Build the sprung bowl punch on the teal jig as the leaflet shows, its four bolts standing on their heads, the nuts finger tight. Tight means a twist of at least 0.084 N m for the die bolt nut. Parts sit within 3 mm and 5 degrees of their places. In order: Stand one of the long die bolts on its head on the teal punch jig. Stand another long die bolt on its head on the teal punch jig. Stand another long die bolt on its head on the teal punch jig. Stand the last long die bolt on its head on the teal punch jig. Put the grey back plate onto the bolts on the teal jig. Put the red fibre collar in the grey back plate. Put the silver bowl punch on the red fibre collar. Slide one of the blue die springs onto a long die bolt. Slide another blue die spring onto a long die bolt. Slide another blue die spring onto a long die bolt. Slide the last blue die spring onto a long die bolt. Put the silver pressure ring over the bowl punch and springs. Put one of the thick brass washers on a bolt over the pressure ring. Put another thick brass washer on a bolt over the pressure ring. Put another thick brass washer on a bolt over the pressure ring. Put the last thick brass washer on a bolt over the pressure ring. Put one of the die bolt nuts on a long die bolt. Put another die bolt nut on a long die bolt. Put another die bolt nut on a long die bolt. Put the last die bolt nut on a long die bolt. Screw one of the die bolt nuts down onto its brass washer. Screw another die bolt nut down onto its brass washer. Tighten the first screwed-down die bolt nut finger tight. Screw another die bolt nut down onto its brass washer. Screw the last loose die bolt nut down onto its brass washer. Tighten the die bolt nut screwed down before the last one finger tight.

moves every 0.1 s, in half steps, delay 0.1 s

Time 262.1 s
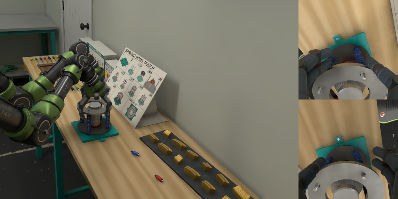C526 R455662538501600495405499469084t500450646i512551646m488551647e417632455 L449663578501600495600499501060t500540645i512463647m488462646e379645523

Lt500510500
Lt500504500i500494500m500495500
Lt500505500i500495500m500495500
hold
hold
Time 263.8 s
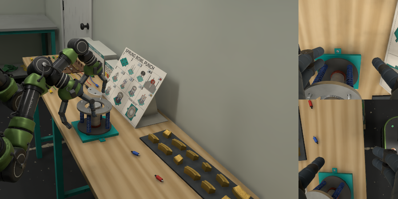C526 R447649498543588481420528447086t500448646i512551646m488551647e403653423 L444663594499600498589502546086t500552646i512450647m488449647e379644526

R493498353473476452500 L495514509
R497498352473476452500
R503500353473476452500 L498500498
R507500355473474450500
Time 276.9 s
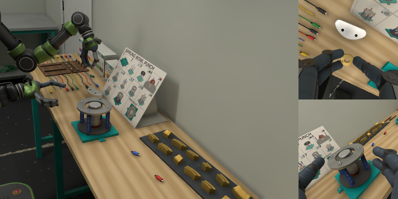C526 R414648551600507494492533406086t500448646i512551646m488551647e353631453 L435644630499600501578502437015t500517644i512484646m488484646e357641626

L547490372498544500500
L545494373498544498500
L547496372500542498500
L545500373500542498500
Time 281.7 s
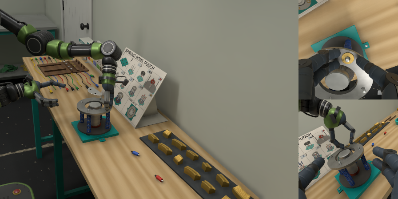C526 R414648551600507494492533406086t500448646i512551646m488551647e354631453 L467658553500600501499501400029t500523645i512477646m488478646e384606594

Lm500501500
hold
L496490501t500500501i500501500
L494466503t500497499i500503499m500503499
L486448525500492500500t500493498i500506498m500506498
L472442562500480500500t500500501i500500501m500499500
L456452597500470502500i500498501
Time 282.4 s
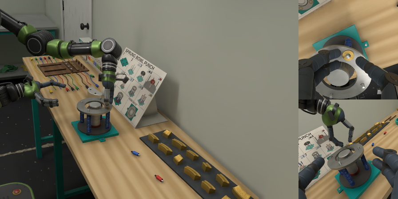C526 R414648550600507494492533406086t500448646i512551646m488551647e354631453 L466653555500600501501501400021t500519644i512481645m488481645e382610596

L448462621500464502500
L445472627500460502500t500502500
L443478630502458500500
L443482630502458500500m500500501
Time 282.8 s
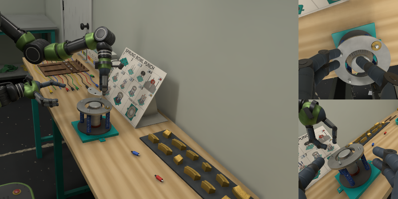C526 R414648551600507494493533406086t500448646i512551646m488551647e354631453 L458646575499600501522501402028t500523646i512478646m488478646e374624606

L443486630502460502500
L443488631500460502500
L443492631500458502500
L445494631500458500500
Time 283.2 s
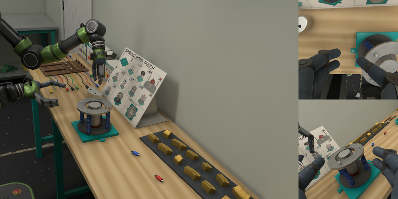C526 R414648551600507494492533406086t500448646i512551646m488551647e353631453 L449644597499600501545501411028t500523645i512478647m488478647e367633616

L445498629500458502500
L445500629500460502500
L443502630502460502500
L443504630502460500500
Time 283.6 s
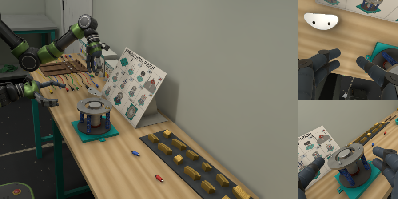C526 R414648551600507494492533406086t500448646i512551646m488551647e353631453 L440644619499600500565501424028t500523645i512478647m488478647e359639625

L443506630502460500500
L445510629500460500500
L445514629500458502500
L445516629500458502500
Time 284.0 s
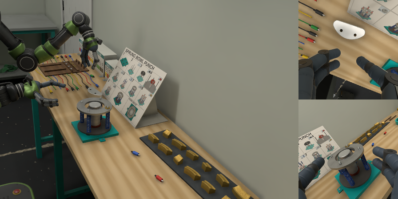C526 R414648551600507494492533406086t500448646i512551646m488551647e353631453 L431645641499600500581501442028t500523645i512478647m488478647e352643633

L445518629502460500500
L445520627502460500500
L445524627502460500500
L445526627500460500500
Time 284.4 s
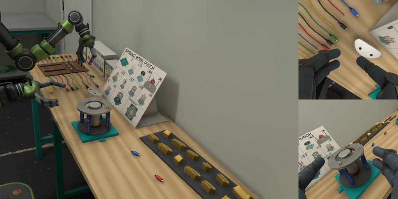C526 R414648551600507494492533406086t500448646i512551646m488551647e353631453 L422649663499600500593501463028t500523645i512478647m488478647e345645639

L444528625500460500500
L446530625502460500500
L446534625502460502500
L446536625502460502500
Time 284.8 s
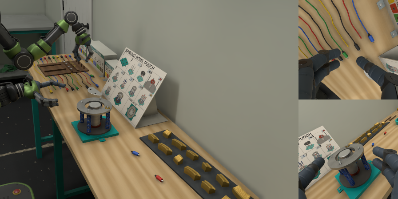C526 R414648551600507494492533406086t500448646i512551646m488551647e353631453 L413654685499600499599501487028t500523645i512478647m488478647e339646645

L446538623502462500500
L446540623502462500500
L448542623502462500500
L448544621502462500500
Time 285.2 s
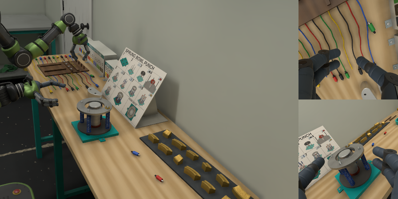C526 R414648551600507494492533406086t500448646i512551646m488551647e353631453 L405661706498600499600502510028t500523645i512478647m488478647e335646651

L448546621502462500500
L447550619502462500500
L449552618502462500500
L451554614502462500500
